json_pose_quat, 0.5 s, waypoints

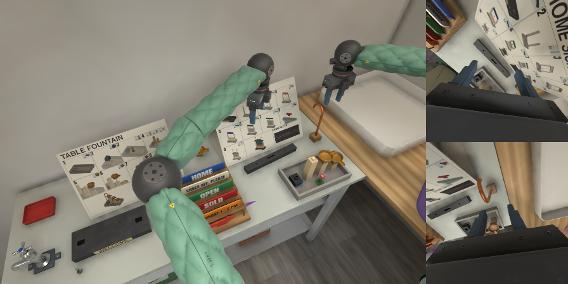R 729 -509 235, -4 1 -100, -23 -97 0, 45. L 813 -179 264, 0 0 -100, 55 -84 0, 82. Camera 251 278 924, 60 -27 -75, -49 -87 -8
{"right": {"position": [0.729, -0.509, 0.235], "rotation": [0.002, -0.993, 0.113, 0.021], "gripper": 0.045}, "left": {"position": [0.813, -0.179, 0.264], "rotation": [0.002, -0.958, -0.286, 0.001], "gripper": 0.082}}

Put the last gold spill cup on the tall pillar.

{"right": {"position": [0.736, -0.486, 0.213], "rotation": [0.001, -0.998, 0.064, 0.021]}, "left": {"position": [0.927, -0.023, 0.318], "rotation": [0.003, -0.986, -0.165, -0.001]}}
